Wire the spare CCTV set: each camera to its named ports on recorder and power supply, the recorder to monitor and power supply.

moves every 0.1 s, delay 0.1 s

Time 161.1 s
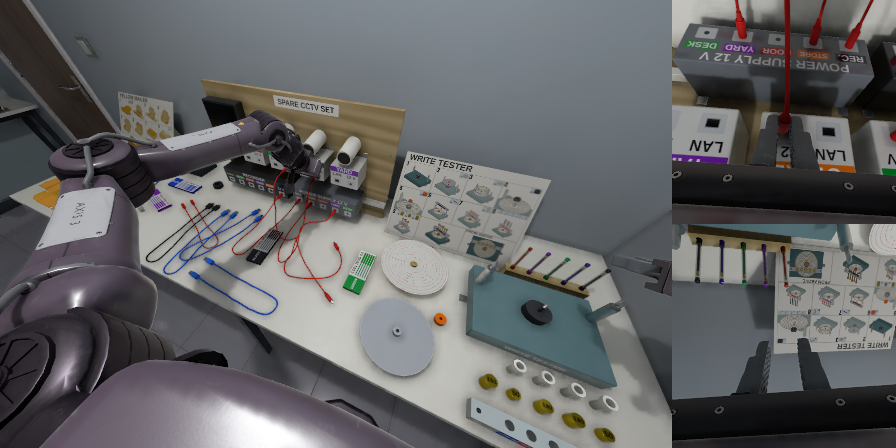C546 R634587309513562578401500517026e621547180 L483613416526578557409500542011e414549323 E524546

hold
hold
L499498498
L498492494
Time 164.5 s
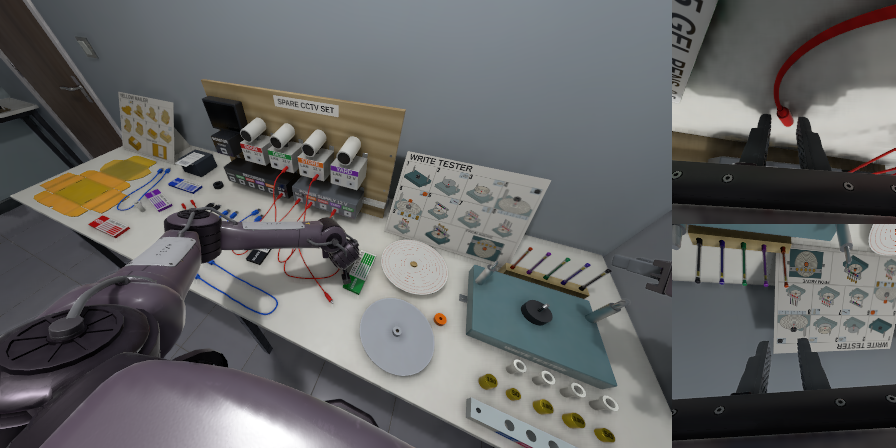C546 R633587309513561578401500517026e620546179 L501661379491570570401499488025e431584323 E524546

L499500499
L499500499500500500475
hold
hold
hold
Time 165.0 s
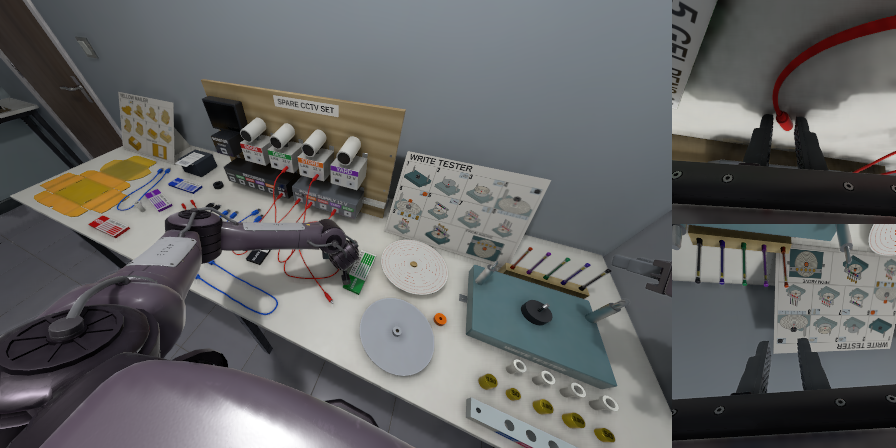C546 R633587309513561578401500517026e620546179 L501662379491570571401499488012e431584323 E524546

hold
hold
L499498499
L499490500
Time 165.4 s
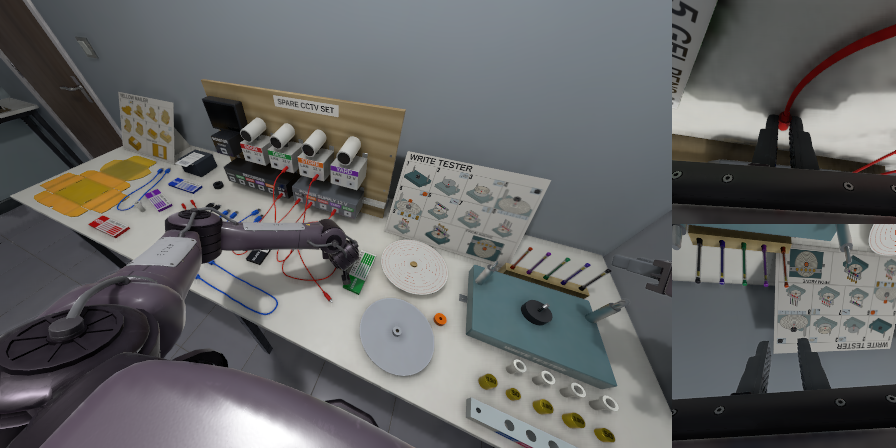C546 R633587309513561578401500517026e620546179 L501662379491570570401499489011e431584323 E524546

L500479501500501500500e497494503
L501467504500505500500
L503456508500509500500
L505451512500513499500
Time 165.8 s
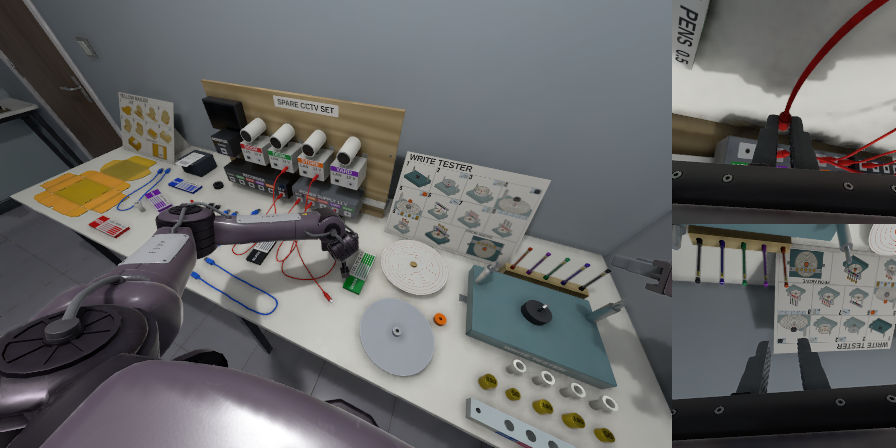C546 R633587309513561578401500517026e620546179 L501651380495570571400499494011e428581323 E524546

L507448516500516499500e484473503
L508449519500517500500e487473503
L508451522500518500500e488476501
L509457524500518500500e491479501
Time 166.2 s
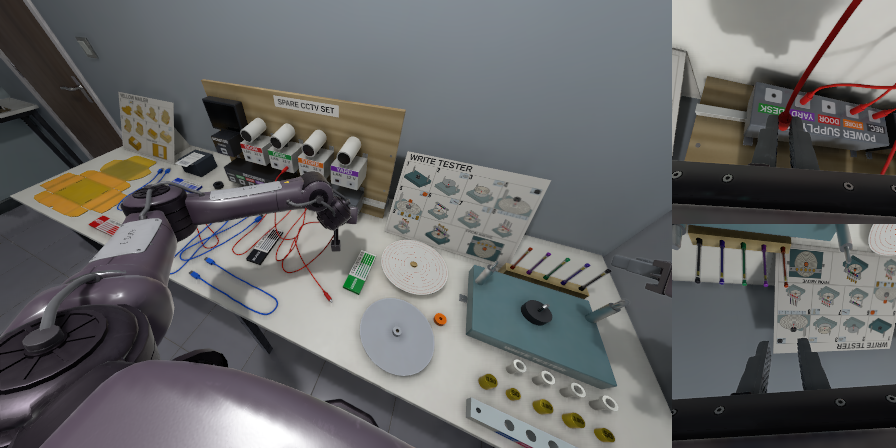C546 R633587309513561578401500517026e620546179 L506626389516571569403500522011e420568324 E524546

L509464525500516500500
L507474520500512500500
L505484513500508500500
L502492506
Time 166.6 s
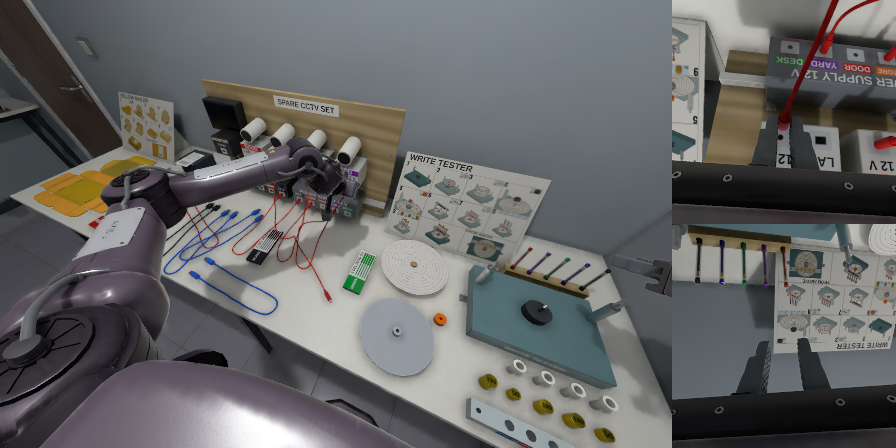C546 R633587309513561578401500517026e620546179 L509614398528571565409499541011e419563325 E524546

hold
hold
hold
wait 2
L498501499
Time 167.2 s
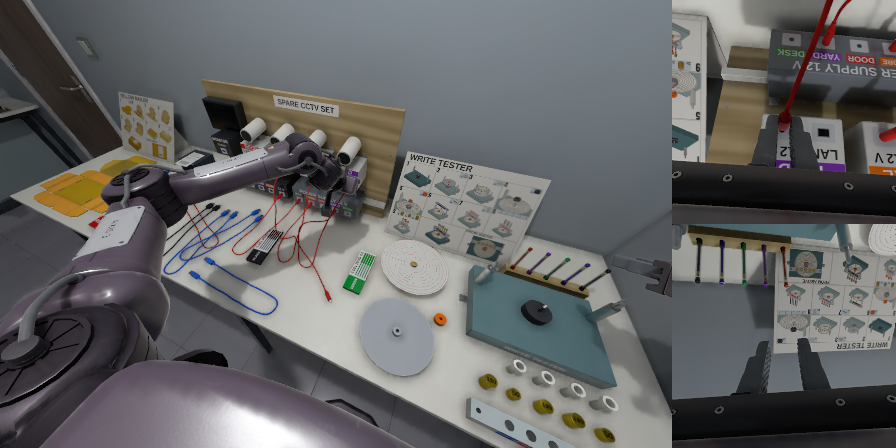C546 R633587309513561578401500517026e620546179 L510613399529571565409499541011e419562325 E524546

hold
hold
hold
L500499501
L501499503499500500500
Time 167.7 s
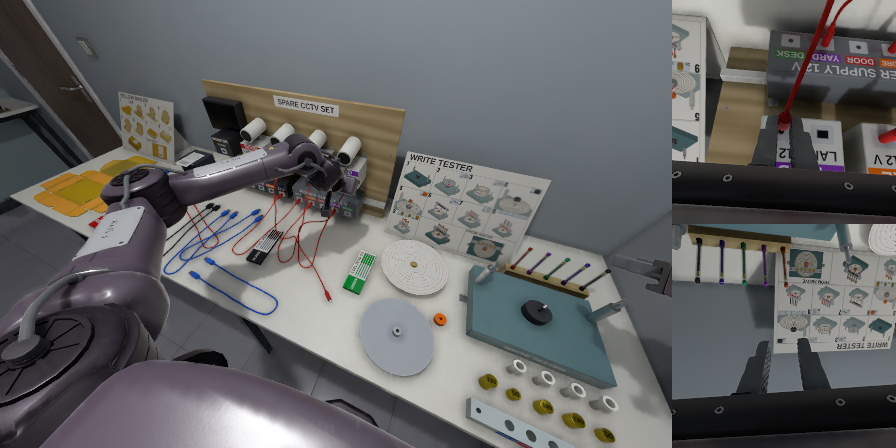C546 R633587309513561578401500517026e620546179 L510614399529571565409499541011e419563325 E524546

L502499504
L502499505
L503499507
L503499507
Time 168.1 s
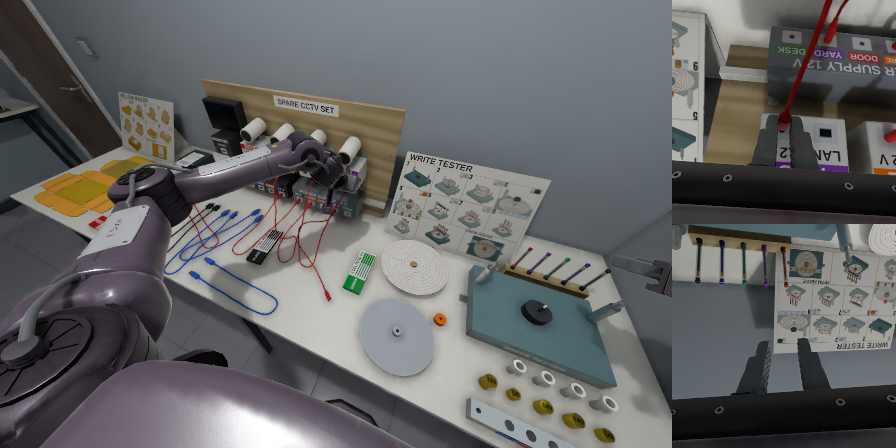C546 R633587309513561578401500517026e620546179 L511614402528572564409500541011e422563326 E524546

L502498507501500499500
L503498510502500498500
L503498510503499499500
L503498511503499499500
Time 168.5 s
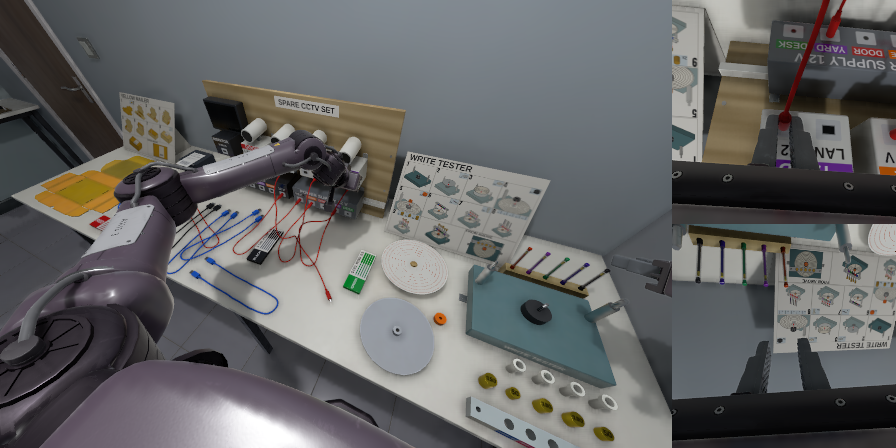C546 R633587309513561578401500517026e621546180 L512613404529571564409500542011e423563327 E524546

L503497511
L503497510503499498500
hold
hold
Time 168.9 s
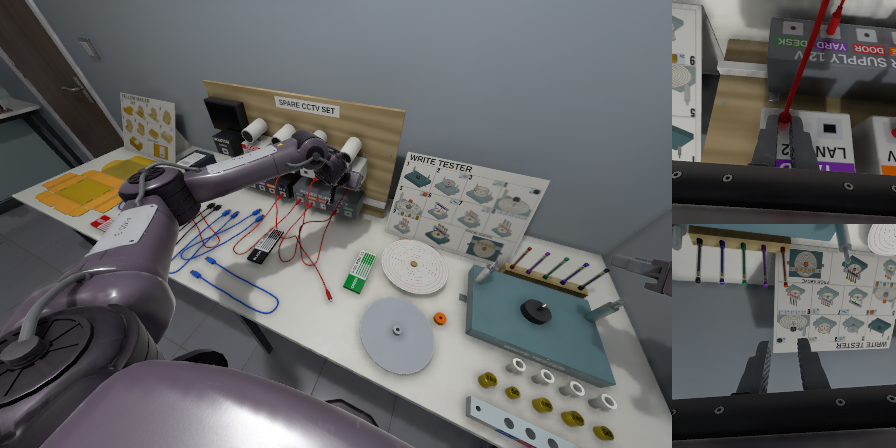C546 R634587310513561578401500517026e621547182 L513614405529571565409499541011e425563328 E524546

L500498505502500499500
L498499500501500500514
L498500499
hold
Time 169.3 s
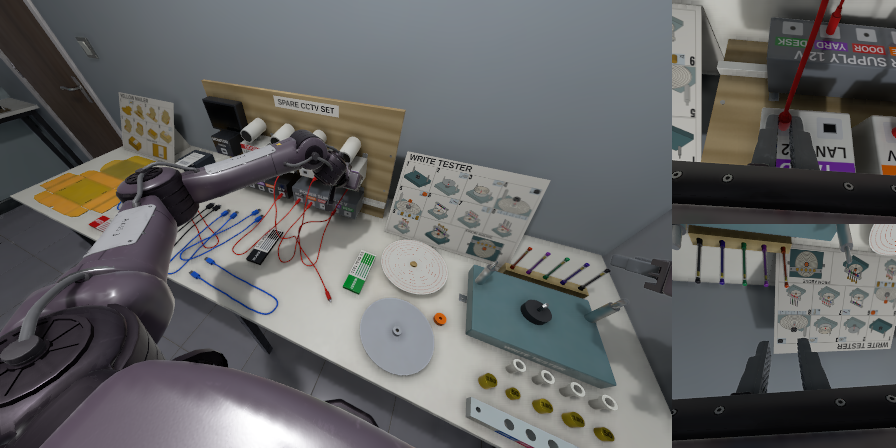C546 R634587309513562578401500517026e621547180 L512613404528571564409499541011e423563327 E524546

hold
L499499499500500500500
hold
hold
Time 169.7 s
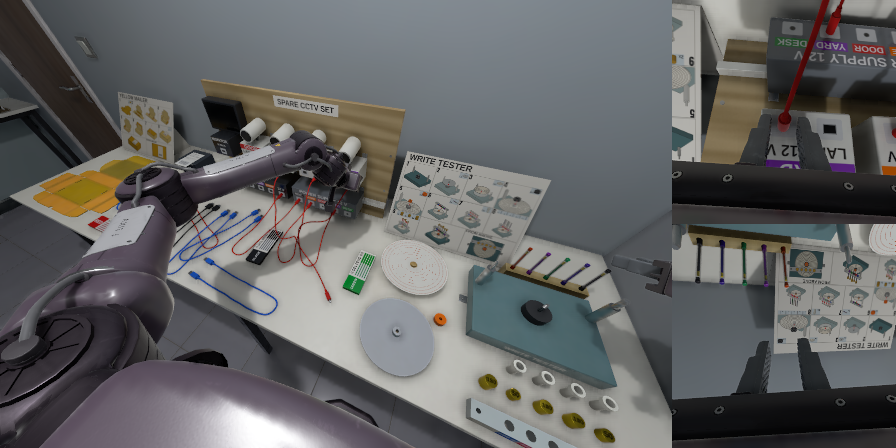C546 R633587309513561578401500517026e620546179 L512613404528571565409499541025e423563326 E524546

L497493495500502499500
L496487490500504499500
L495488485501509500500
L494494481501514500500
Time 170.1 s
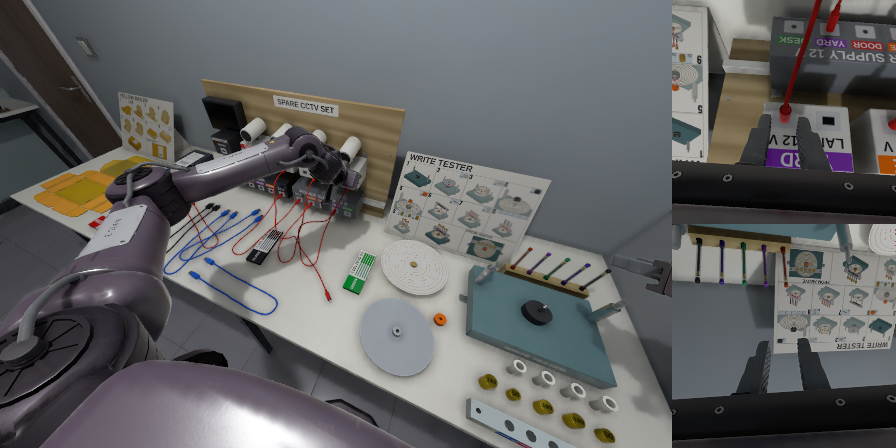C546 R633587309513561578401500516026e620546179 L511610400533570563412499548025e418562324 E524546

L494499479500517500500
L495502479500518499496
L495506480500518499500e480497488
L495507480500519500500
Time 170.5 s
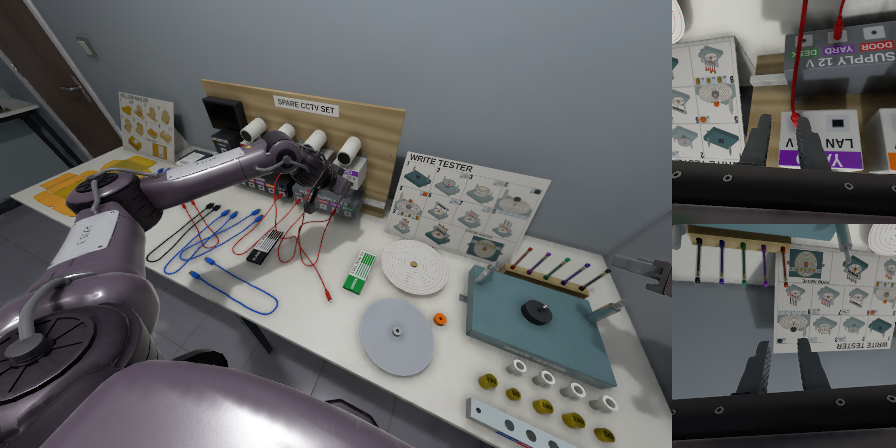C546 R633587309513561578401500517026e620546179 L509611391549570552428499569025e408561319 E524546

L496507480500519500500
L495509480499519500500
L496510481499518500500
L496511481500518500500
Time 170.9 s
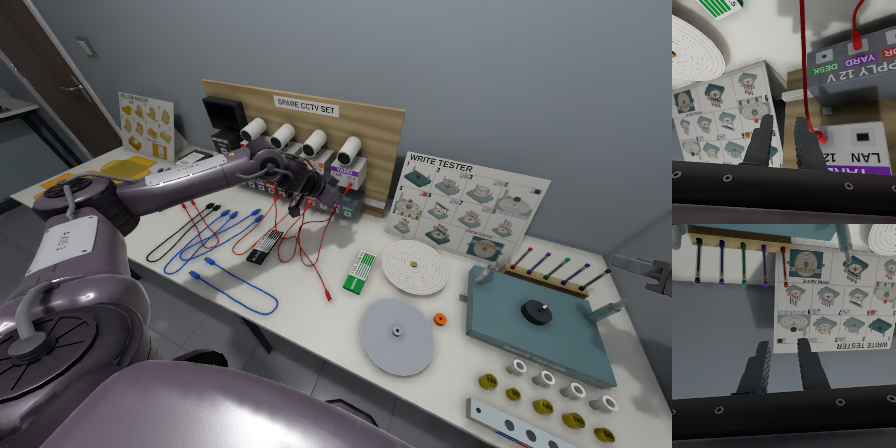C546 R633587309513561578401500517026e620546179 L507615383562570535451499587021e403561315 E524546

L496512481500519500500
L496512482500519500500
L496512482499518501500
L496512481499518501500
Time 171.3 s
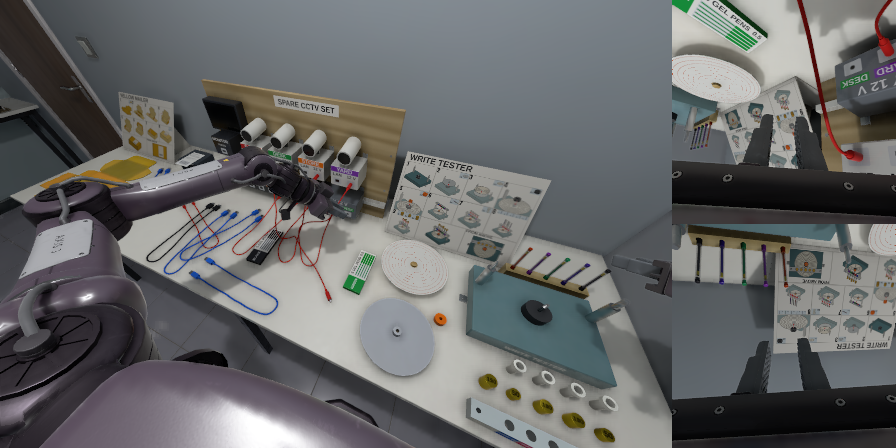C546 R633587309513561578401500517026e620546179 L506620375569571516478499598021e401561314 E524546

L496512481500519500500
L496513481500519500500
L496513481500518500500
L496512481500518501500
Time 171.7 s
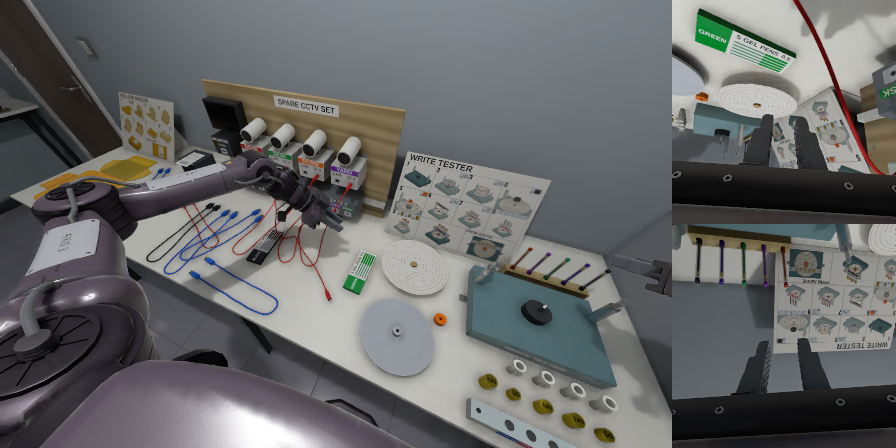C546 R633587309513561578401500517026e620546179 L504626366571571496507499600021e403562315 E524546

L495512480500518501500e511497510
L496512480500519500500
L495513481500519501500
L494513480500518501500
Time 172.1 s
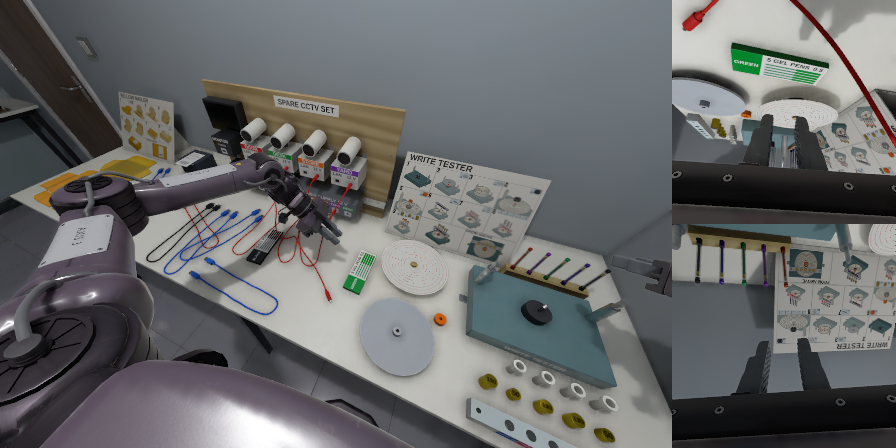C546 R633587309513561578401500517026e620546179 L502632358565572476535500594021e408561319 E524546

L494513480500518501500
L493514480501518501500
L493514480501519502500
L493514480501519502500
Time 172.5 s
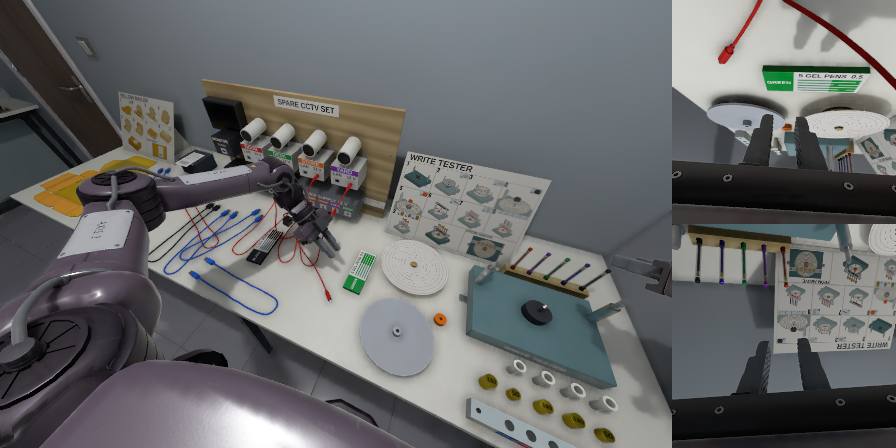C546 R633587309513561578401500517026e620546179 L499638350557573461557500582021e412561321 E524546

L493514480501518501500
L492516480501518501500
L492516481501518501500
L492516481502518502500
